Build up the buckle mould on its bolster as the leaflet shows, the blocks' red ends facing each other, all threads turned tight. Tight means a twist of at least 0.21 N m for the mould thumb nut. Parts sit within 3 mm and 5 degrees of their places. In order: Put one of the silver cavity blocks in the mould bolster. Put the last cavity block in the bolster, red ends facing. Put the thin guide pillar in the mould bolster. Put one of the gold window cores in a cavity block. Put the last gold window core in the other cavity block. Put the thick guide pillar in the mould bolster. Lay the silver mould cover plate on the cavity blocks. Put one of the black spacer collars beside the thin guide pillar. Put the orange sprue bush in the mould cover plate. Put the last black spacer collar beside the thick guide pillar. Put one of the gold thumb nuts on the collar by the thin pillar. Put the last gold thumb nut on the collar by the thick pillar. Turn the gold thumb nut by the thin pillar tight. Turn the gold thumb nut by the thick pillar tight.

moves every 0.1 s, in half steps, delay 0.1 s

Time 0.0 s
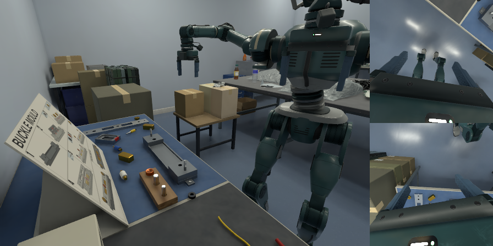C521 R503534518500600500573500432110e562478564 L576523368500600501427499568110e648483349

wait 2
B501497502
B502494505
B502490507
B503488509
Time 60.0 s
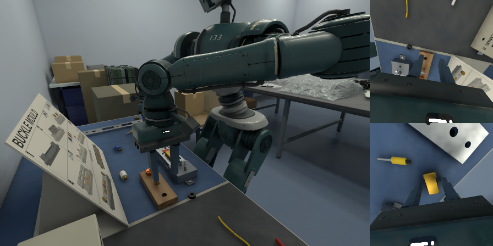C521 R451593481500600500524500597048e452526555 L487565341500600500413500450037e561500329

R500500500500500500460
R500500500500500500464
hold
hold
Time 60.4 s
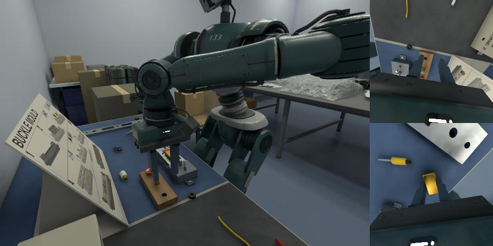C521 R451592481500600500524500597027e452526555 L487565341500600500413500450037e561500329

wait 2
R500480500
R501456497500502500500
R504430488501512502500
R511418474500524500500
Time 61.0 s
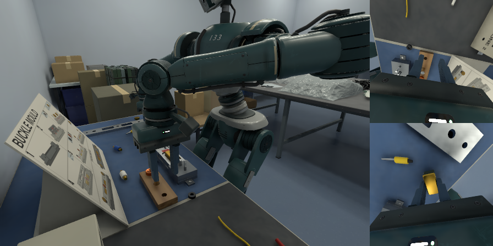C521 R451588481500600500525500597027e452524555 L487565341500600500413500450037e561500329

R522430443500530500500
R532450415502530499500e446542399
R535462401502530499500e445542376
R536468399500530500500e450516373
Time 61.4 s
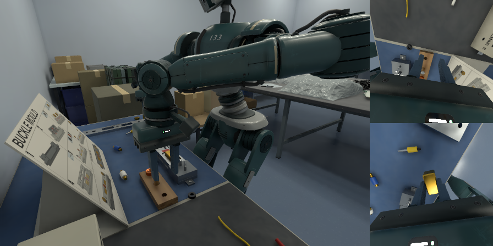C521 R455574469500600500544500590027e444528543 L487565341500600500413500450037e561500329

R539478400498530501500e455488376
R539486400498532501500e464474376
R539498400499532498500e478476379
R538506398499530498500e491484385
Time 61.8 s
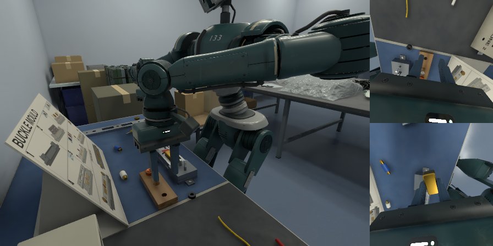C521 R463569447499600500563500578027e434528515 L487566341500600500413500450037e561500329

R538514398499530498500e507498387
R538522402499530498500
R529544423498532501500
R518560449498530501500
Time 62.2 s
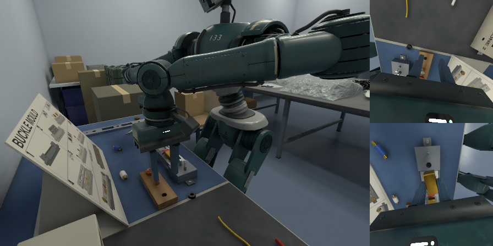C521 R471572425500600501579499561027e435527490 L487565341500600500413500450037e561500329

R510542477497518499500 L500500500
R504516494
hold
hold
